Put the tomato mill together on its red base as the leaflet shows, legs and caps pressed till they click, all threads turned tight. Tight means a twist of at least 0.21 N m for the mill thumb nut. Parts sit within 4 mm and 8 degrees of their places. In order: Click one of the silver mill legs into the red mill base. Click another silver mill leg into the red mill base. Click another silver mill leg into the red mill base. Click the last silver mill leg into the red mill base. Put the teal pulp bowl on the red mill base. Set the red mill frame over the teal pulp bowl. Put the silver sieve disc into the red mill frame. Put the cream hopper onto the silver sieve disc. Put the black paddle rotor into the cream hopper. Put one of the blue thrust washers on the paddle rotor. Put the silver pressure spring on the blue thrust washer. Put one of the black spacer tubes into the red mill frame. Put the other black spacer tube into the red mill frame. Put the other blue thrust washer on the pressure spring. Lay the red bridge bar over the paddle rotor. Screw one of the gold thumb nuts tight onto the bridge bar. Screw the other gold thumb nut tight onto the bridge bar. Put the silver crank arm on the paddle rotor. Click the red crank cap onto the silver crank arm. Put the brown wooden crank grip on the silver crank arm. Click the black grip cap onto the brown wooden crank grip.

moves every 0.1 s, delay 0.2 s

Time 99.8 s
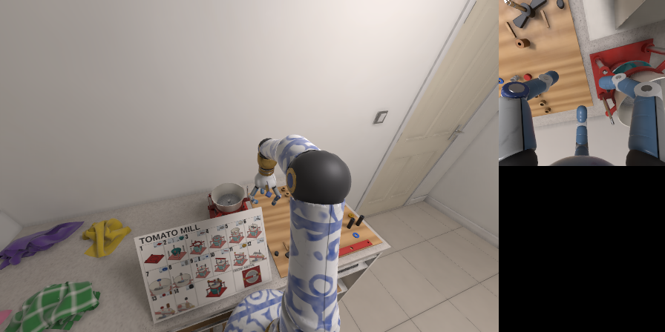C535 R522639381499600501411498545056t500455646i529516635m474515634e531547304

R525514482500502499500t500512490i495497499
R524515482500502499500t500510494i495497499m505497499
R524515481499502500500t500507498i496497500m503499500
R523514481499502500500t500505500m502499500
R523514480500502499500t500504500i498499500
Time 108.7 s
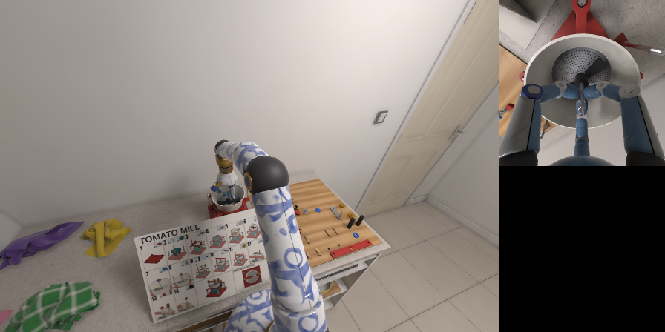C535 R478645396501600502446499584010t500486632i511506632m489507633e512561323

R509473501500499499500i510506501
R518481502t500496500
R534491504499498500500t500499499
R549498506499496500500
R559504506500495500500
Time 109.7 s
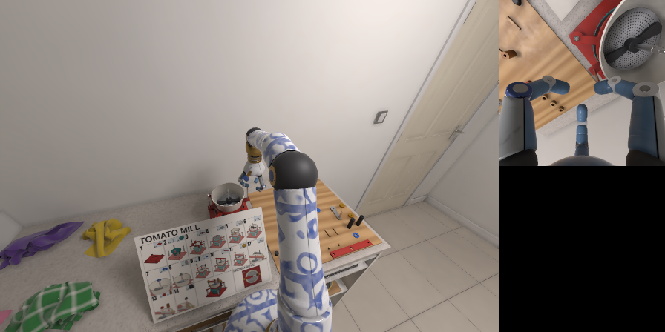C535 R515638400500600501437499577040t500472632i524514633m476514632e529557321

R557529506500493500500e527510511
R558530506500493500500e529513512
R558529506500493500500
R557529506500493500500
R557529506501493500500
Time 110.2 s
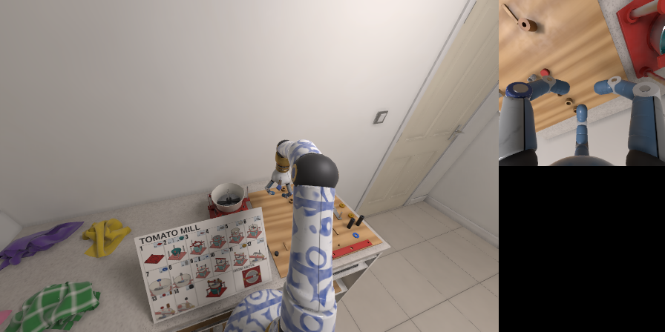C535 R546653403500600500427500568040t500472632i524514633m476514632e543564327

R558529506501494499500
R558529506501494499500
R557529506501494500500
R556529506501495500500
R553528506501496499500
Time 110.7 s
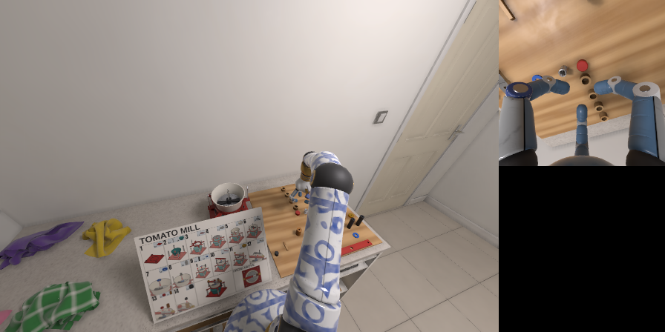C535 R577668406500600500419500558040t500472632i524514633m476514632e559577334

R542524505
R529519503501499499500
R514510502
R505503501
R500500500500500500500
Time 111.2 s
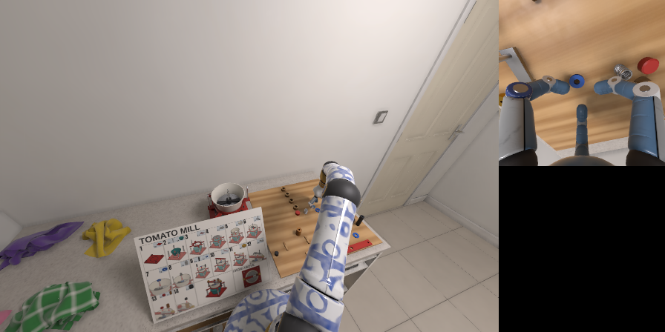C535 R598681408500600500416500554040t500472632i524514633m476514632e568591337

hold
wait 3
R500499500
hold
R500499500
hold
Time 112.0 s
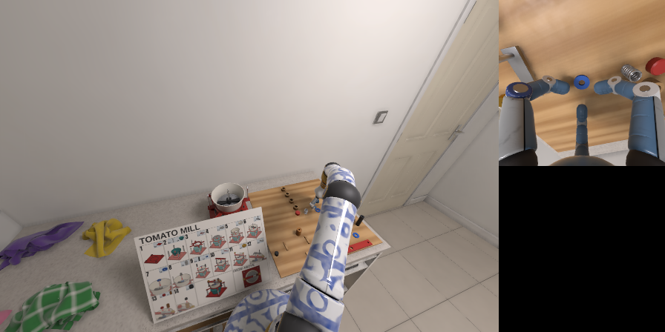C535 R599681409500600500416500554040t500472632i524514633m476514632e568591338

hold
R500508498t500502500i499499500m501499500
R499517496t500506498i494496497m506496497
R499518496t500502499i498499499m502499499
R500513498t500505498i494497497m506497497
R500507500t500499502i501501502m498501502
Rt500498502m498501502
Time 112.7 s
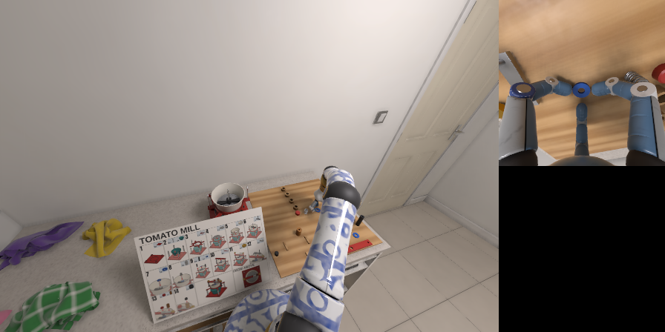C535 R599687407500600500416500554032t500476631i521512631m479512631e569593338

hold
hold
Rt500502501i498499500m502499500
Rt500505500i496498500m504498500
hold
R500501500t500504500i496497500m504498500
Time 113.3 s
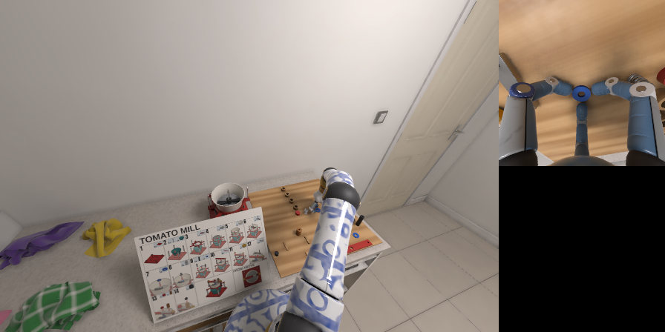C535 R599688408500600500416500554031t500477632i520512633m479512632e569593338

Ri496497500m504498500
Rt500502500m504498500
Rt500499500i499499499m501499499
Rt500501498i496498497m504498497
hold
Rt500502499
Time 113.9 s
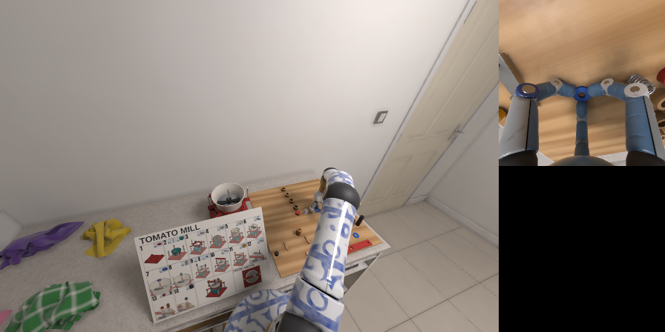C535 R599688408500600500416500554022t500481632i517509633m483509632e569593338

hold
Rm503498499
hold
R500499500
R499495500
R497489499
R488479498
R476471498
R462468497
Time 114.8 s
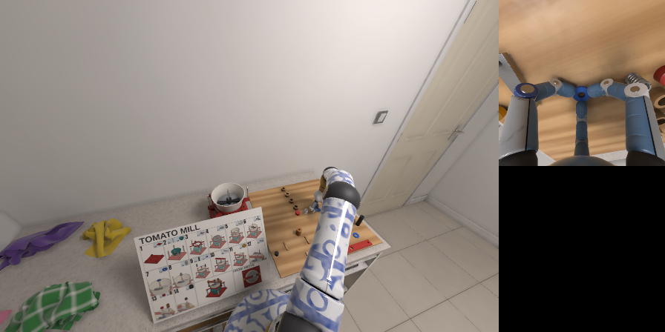C535 R598685407500600500416500554021t500481632i516509632m484509632e568589337

R451468496
R445469494m503498498
R443471494
R443472494
R443472495499499500500
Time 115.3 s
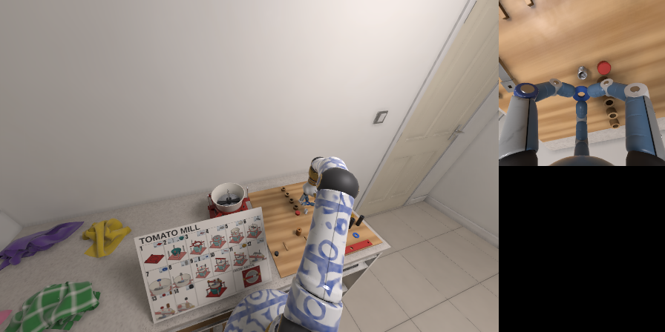C535 R575669405501600501416500554021t500481632i516509632m484509632e554572331

R443472495
R444472495
R444472494499500501500
R444472494
R444472495
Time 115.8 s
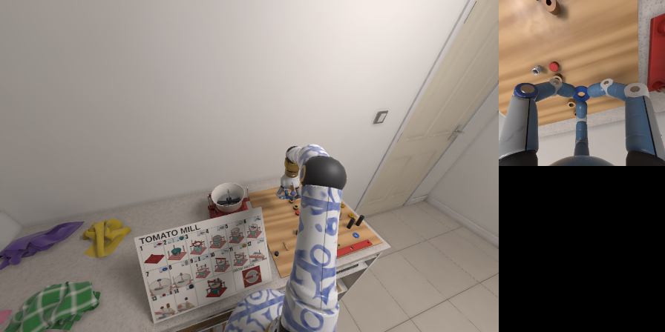C535 R545654402501600501416500554021t500481632i516509632m484509632e540561325

R444472495
R445473495
R444474495
R442479494499500500500
R440485494
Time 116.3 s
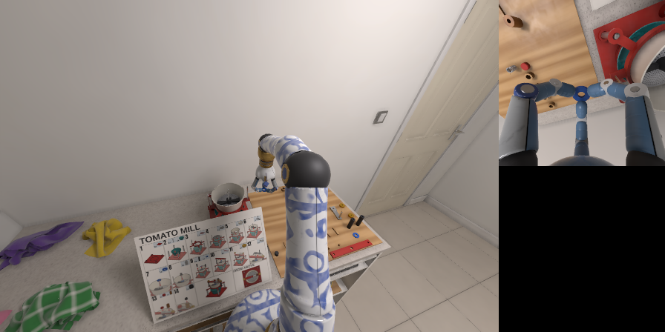C535 R515639400500600501416500554021t500481632i516509632m484509632e529557321

R441491495
R445495495
R456498496
R468500497
R483500498
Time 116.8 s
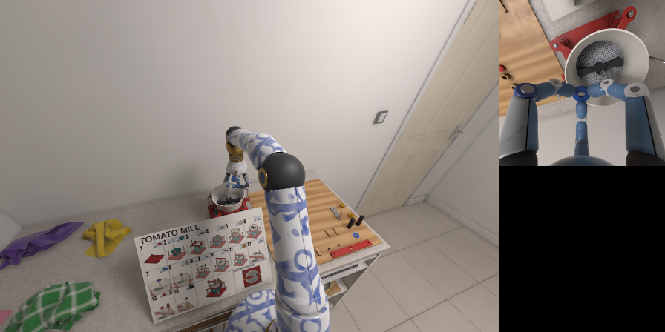C535 R485633397501600500416501554021t500481632i516509632m484509632e517560323

hold
hold
hold
hold
Ri498498499
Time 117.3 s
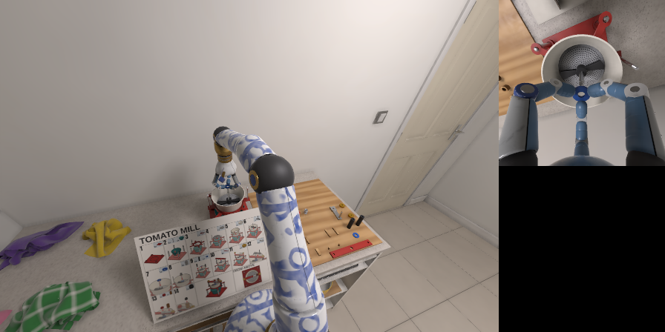C535 R478633396500600500416500554021t500481632i516509632m484509632e515561323

R500503500
R499509500
R499513500
R500512500
R500510499
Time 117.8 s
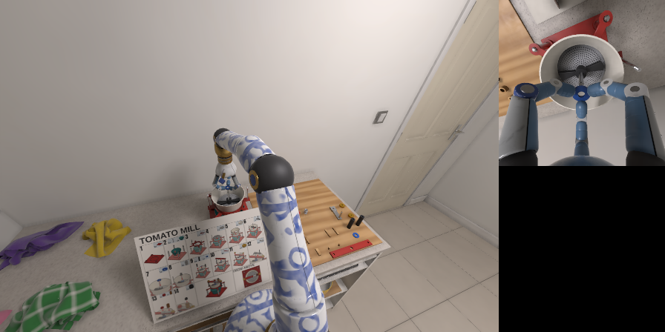C535 R478636396500600500416500554021t500480632i516508632m484509632e515561324

R500508500
R500508500
R500509500
R500507499
hold
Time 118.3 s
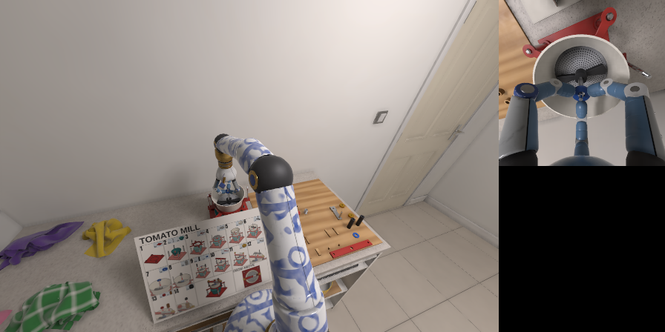C535 R478641396500600500416500554021t500480632i516508632m484509632e514562325

R500500500
hold
hold
R501508500500500499500
R501517500
R501521501
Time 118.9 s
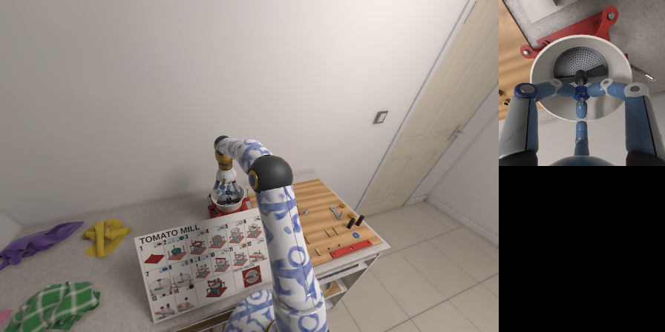C535 R478642396500600500416500554021t500480632i516508632m484509632e514562325

R501520501
R501515500m502497498
R500509500
R500504500
hold
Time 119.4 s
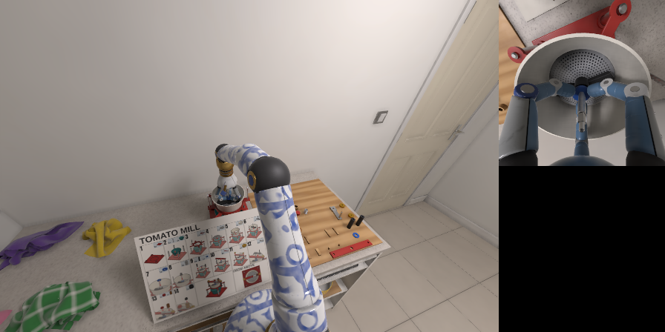C535 R478652396501600500416501554021t500480632i516508632m484509632e514564327

hold
R500500500t500501499i499500499m501499499
Rt500500501i499500500m501500500
Rt500499500i501500500m499501500
R500499500t500498500i502501500m498501500
R500494500t500497500i503502500m497501500
R500486500t500494500i506504500m495503500
R500473500i505504501m495504501
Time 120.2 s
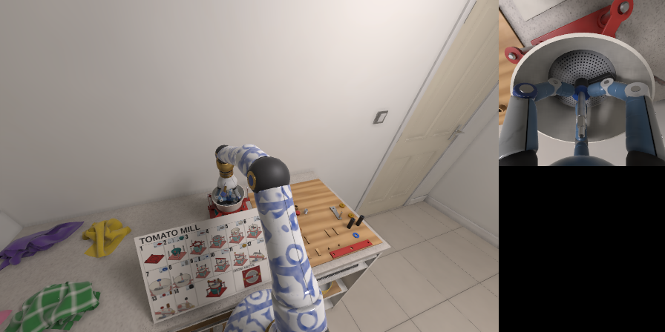C535 R478652396501600500416501554025t500478632i518509632m482509632e514564327

R501463500
R503463500
R507469501500499499500i501501500
R519481502
R534491502500499500500
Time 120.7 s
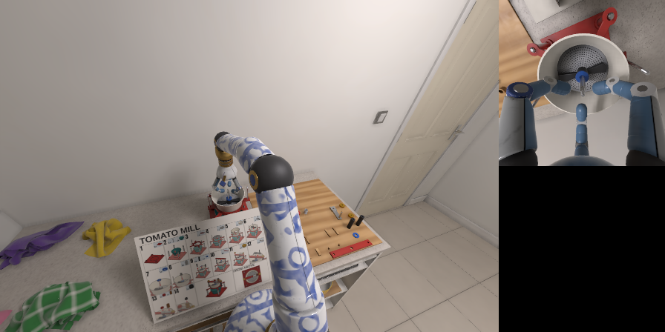C535 R480635397501600501415501553036t500473632i523513633m477513632e515561323

R550499503500498500500
R560506503500497500500
R562515504500497500500
R561522503500497500500
R559527503500497500500
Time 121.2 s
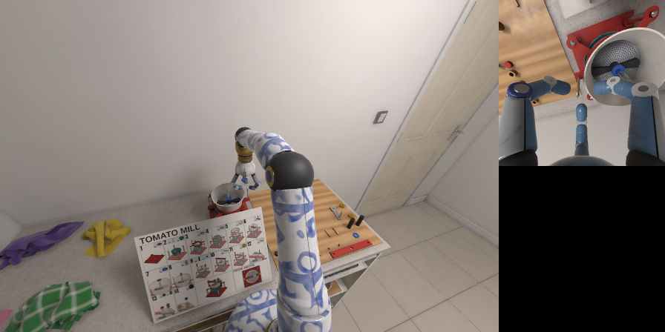C535 R505636398501600501413500550037t500473632i523513633m477513632e526557320

R558531503500496500500
R557533504500496500500
R557533504500497500500
R557533504500497500500
R556533503501497500500
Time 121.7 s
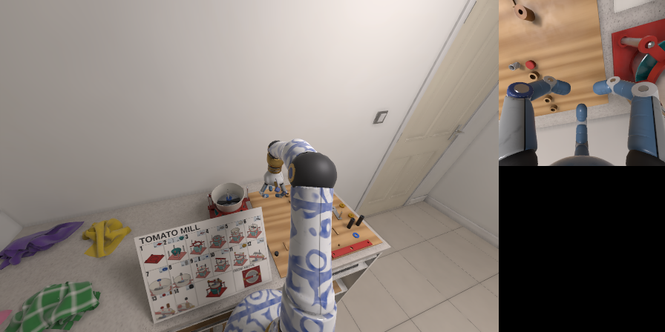C535 R537652400500600500410500544037t500473632i523513633m477513632e538560324

R556533504501497500500
R556532504501497499500
R555532504501497499500
R552531503
R542525502500499500500
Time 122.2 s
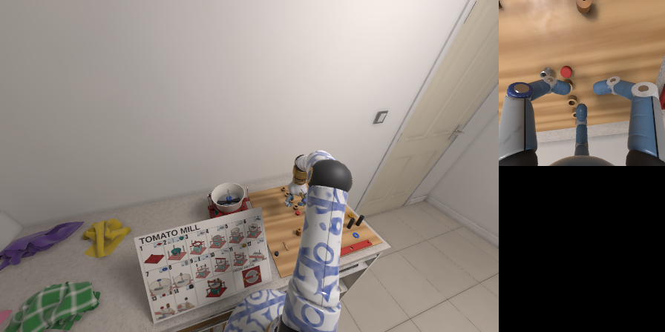C535 R566670402500600500408500538037t500473632i523513633m477513632e553570330

R530518502
R516509501
hold
hold
hold
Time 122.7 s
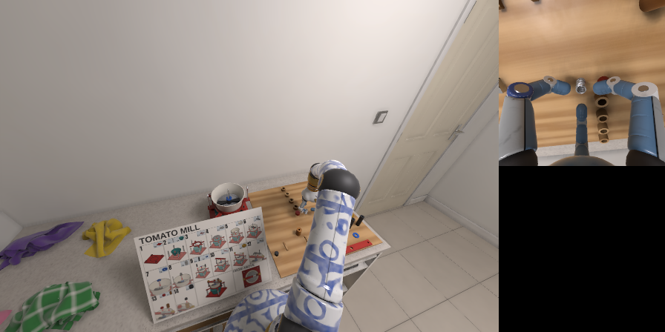C535 R580678402500600500407500537037t500473632i523513633m477513632e560577333

R499507501501500500500
R499513501
R500513500
R500509500
R500505500
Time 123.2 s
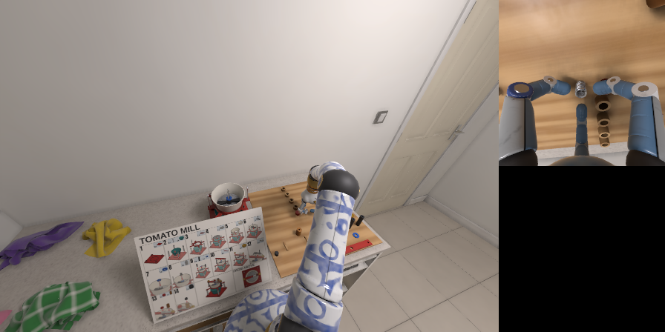C535 R580683402500600500407500537037t500473632i523513633m477513632e560579334

hold
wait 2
Rt500506501i495497500m505498500
Rt500512501i490494500m510495500
Rt500502499i497498498m503498498
Rt500507495i489494493m511493493
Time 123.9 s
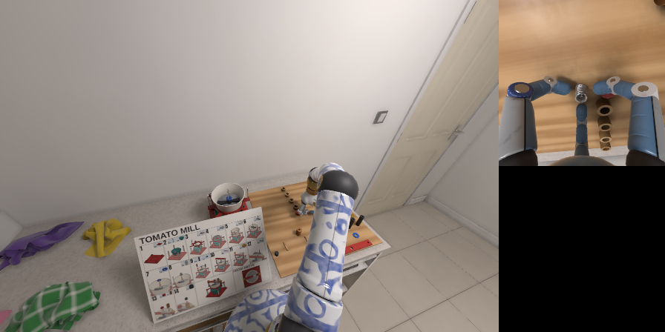C535 R580684403500600501407500537031t500477633i521512633m479512633e561579334

Rt500501500i497498500m503498500
hold
Rt500501500i498499500m502499500
Rt500508494i488493490m512493490
Rt500515488i480489481m520489481
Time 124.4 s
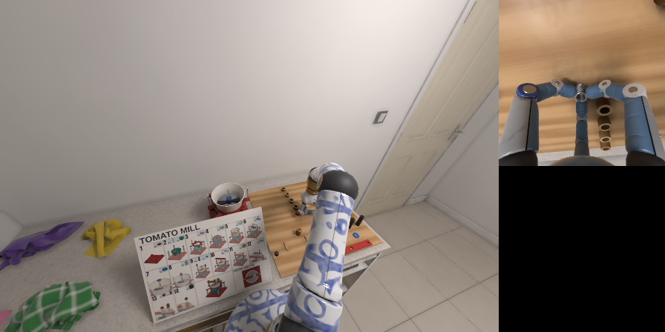C535 R580684403500600501407500537017t500482632i514508632m486508632e561579334

Rt500513490i482490484m518490484
R500497500t500512491i483490485m517490485
R500491500t500512492i483491486m516490486
R497483500t500511493i484491487m516490487
R491476499i484492487m515491487
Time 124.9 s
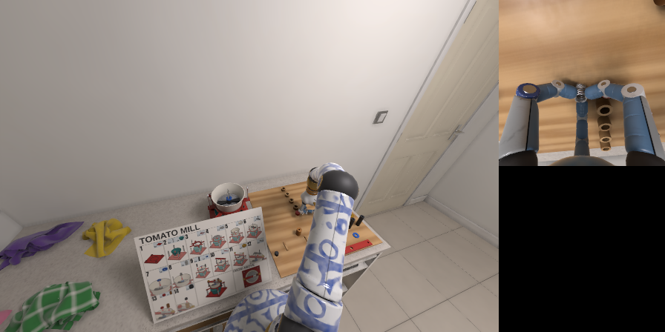C535 R580683403500600501407500537013t500484630i512507630m488507630e560579334

R478470498t500510493i485492488m514491488
R464467497
R454466496499500500500t500509494i486493489m513491489
R449467496m513492489
R447469496
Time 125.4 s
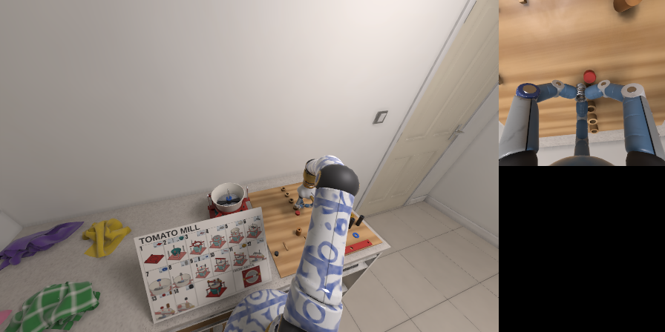C535 R569669402500600501407500537013t500484631i512507630m488507630e552568329

R445470496
R445469497
R445469496499500500500
R446470496i487493490
R446470496
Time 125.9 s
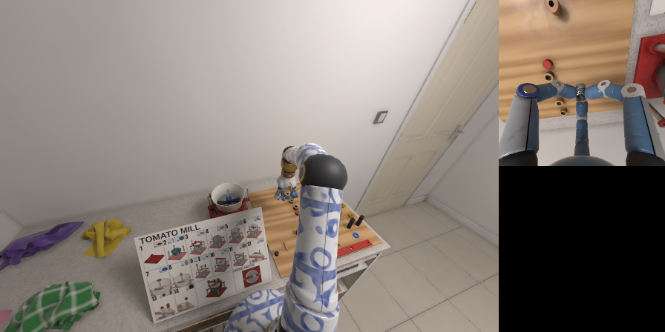C535 R540652400500600501407500538013t500484631i512507630m488507630e539559322

R446470497
R446470497
R445473496499500501500
R444477496
R443483496
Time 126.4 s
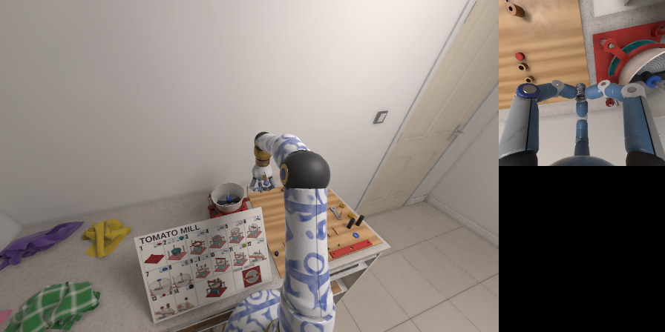C535 R511636398501600501407500538013t500484631i512507630m488507630e528556319

R443489497499500500500
R450494497
R462498498
R476498498
R489499499
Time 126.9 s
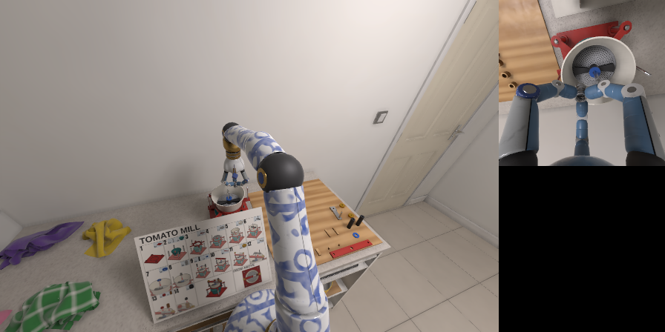C535 R483629396501600500408501538013t500484631i512507630m488507630e516560323

hold
hold
hold
hold
hold
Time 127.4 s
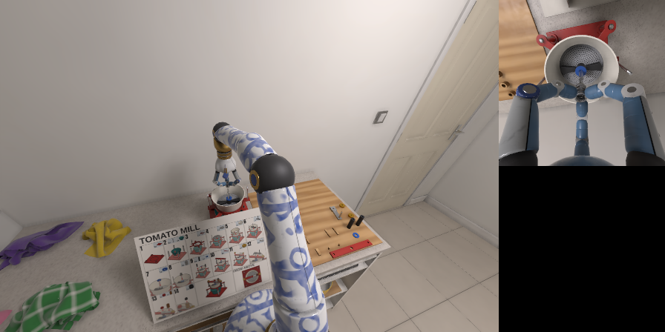C535 R478629396500600500408500538013t500484631i512507630m488507630e515561323

R501500500
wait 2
Ri486494490m512491489
hold
R500501500
R500505501
R499510502499501499500
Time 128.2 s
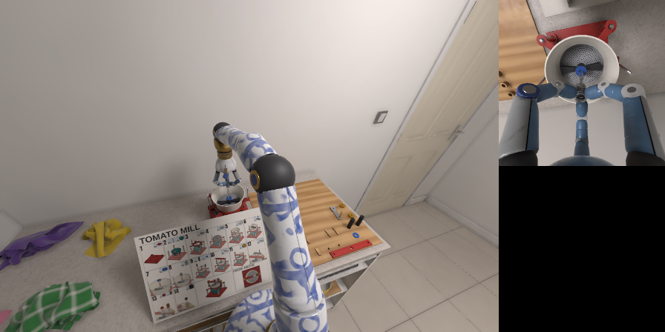C535 R478629396500600500408500538013t500484631i512507630m488507630e515561323

R499511502
R499509501
R500507499
R500507499
R500507500
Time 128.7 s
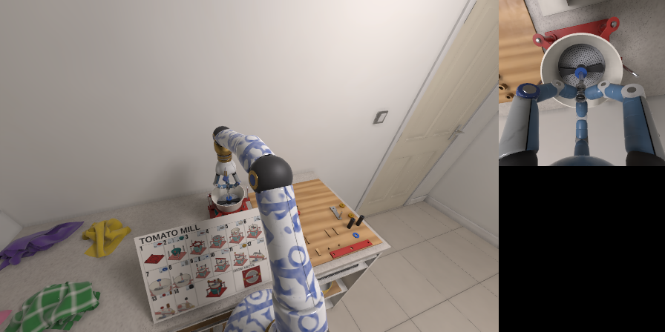C535 R478634397501600499408502539013t500484631i512507630m488507630e514562325

R500507500
R500507500
R500506500
R500504500
hold
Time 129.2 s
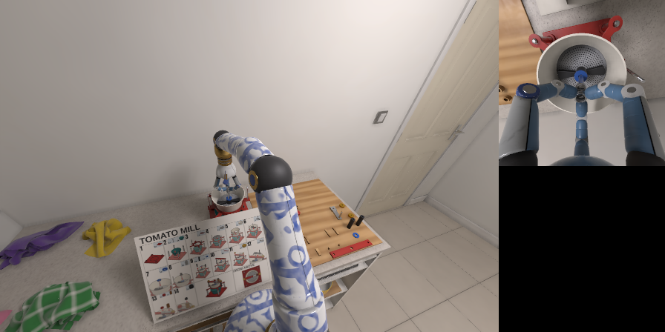C535 R478638397501600499408501539013t500484631i512507630m488507630e514563325

hold
hold
R500508500
R500516500
R500519500500499500500
R499516500
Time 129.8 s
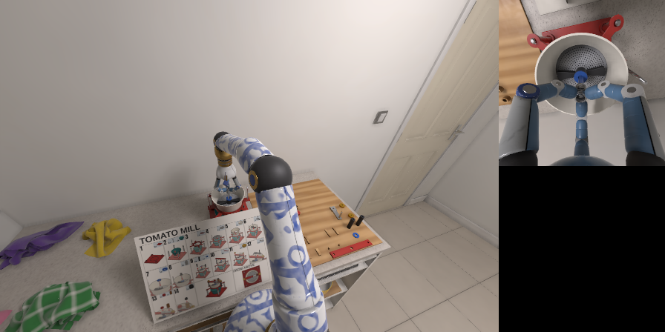C535 R478641397501600499408501539013t500484631i512507630m488507630e514563326

R499512500i488493491
R500508500
hold
hold
hold
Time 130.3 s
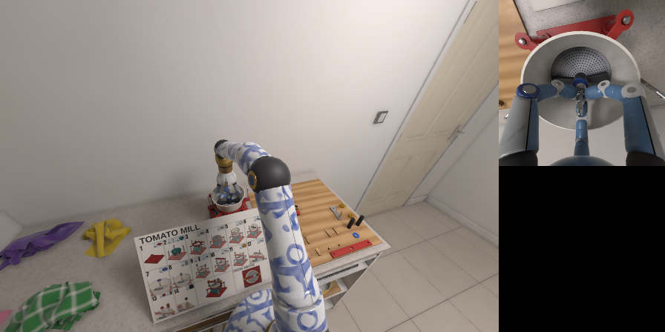C535 R478648397501600499408501538013t500484631i512507630m488507630e514564327

Rt500504497i493496496m507495495
R500499500t500501500i499500500m501500500
Rt500499500i501501500m499500500
R500498500t500498500i502501500m498501500
R500495500t500498500m498501500
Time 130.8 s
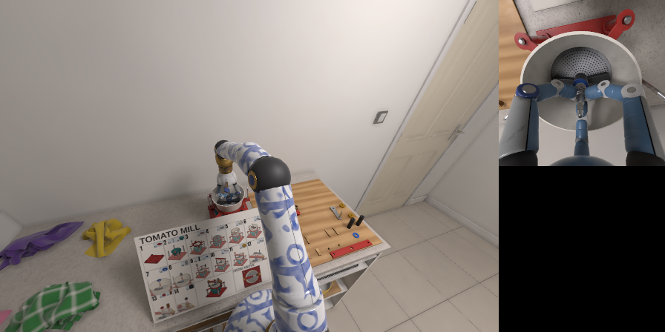C535 R478647397501600499408501538015t500483631i513507631m487507631e514564327

R500490500t500497500i502501500m497501500
R500480500i502501500m498501500
R500471500i504502501m497502501
R500470500t500499501m497502501
R500475500i503502501m497502501
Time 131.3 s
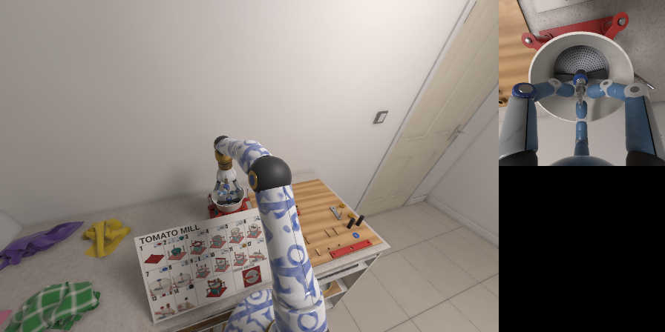C535 R478639397501600499408501538022t500479631i516509631m484509631e514563325

R500485500t500499501i502501501m498501501
Ri501501501m499501501
hold
hold
Rt500498503i502502503m498501503
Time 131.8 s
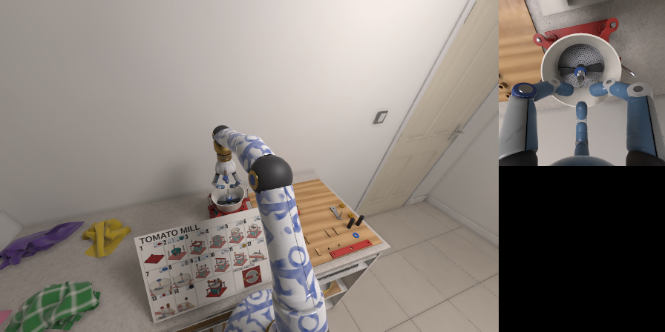C535 R478633397501600499408501538027t500478632i519511632m481511632e514562325

Rt500485511i513508511m487508511
Rt500464516i532518516m468518516
Rt500455511i544525511m456526511
Rt500459502i538522502m462522502
Rt500474497
Rt500488498
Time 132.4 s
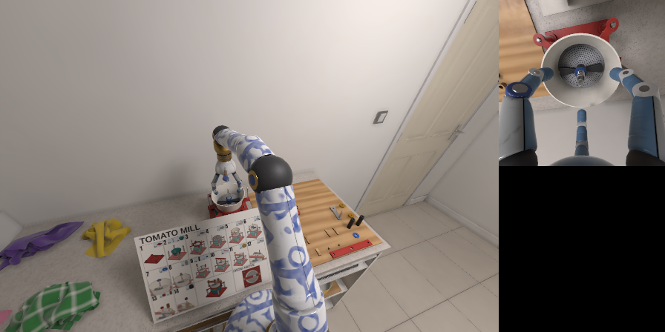C535 R478633397501600499408501538125t500430649i562536649m438536649e514562325

Rm497502499
hold
Ri501500500
R507499500t500509500i495497500m506496500
R520498499t500513500i489494500m511494500
R533497497t500511500i489494500m510494500
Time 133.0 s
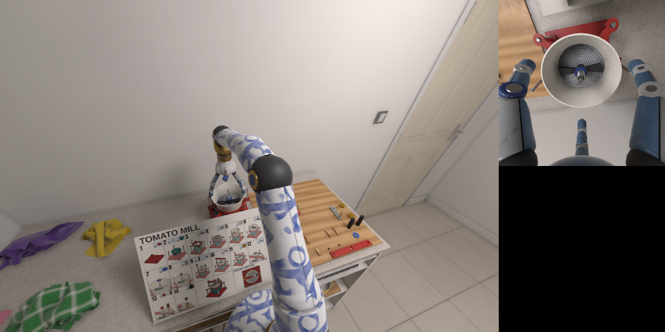C535 R479633397501600499408501538142t500421647i569540646m431540647e515562324

R541496497501500500500t500507500i490494500m510494500
R545496497t500505500i490494500m510494500
R545498497t500505500i490494500m510494500
R545500497t500506500i490494500m510494500e521492491
R545503497t500507500i490494500m510494500
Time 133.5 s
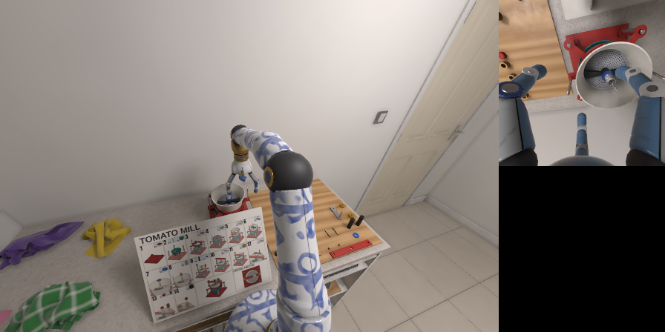C535 R500631395501600500408501538107t500435647i552530647m448530647e524555318

R545506497t500508500i490494500m510494500
R544508497t500508499i490494500m510494500
R544509497t500509500i490494500m510494500
R545509497t500509500i490494500m510494500
R545509497t500509500i490494500m511494500
